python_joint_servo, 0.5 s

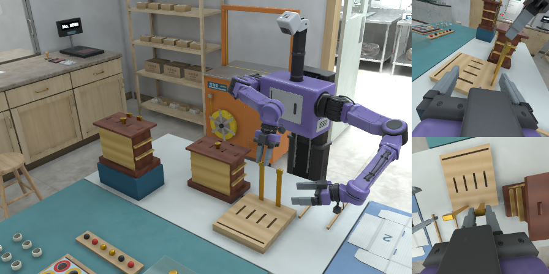R joints 108 -19 82 54 -56 -96 92, 522 195 223, 32 6 -95, 18 -98 0, 25. L joints 100 84 59 85 18 -71 -87, 530 377 161, 42 -87 -24, -90 -43 -1, 94. Torso joints 719. Base. Camera 1580 1065 1009, -59 -68 -44, -74 67 -3
right.servo_j([1.887, -0.323, 1.437, 0.947, -0.970, -1.683, 1.608])
right.gripper.move(0.025)
left.servo_j([1.751, 1.467, 1.027, 1.491, 0.310, -1.246, -1.514])
left.gripper.move(0.094)
torso.move(0.719)
base.move(0.000, 0.000, 0.000)

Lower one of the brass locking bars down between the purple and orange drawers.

right.servo_j([1.942, -0.336, 1.459, 0.901, -0.904, -1.734, 1.594])
right.gripper.move(0.000)
left.servo_j([1.752, 1.469, 1.027, 1.493, 0.308, -1.245, -1.514])
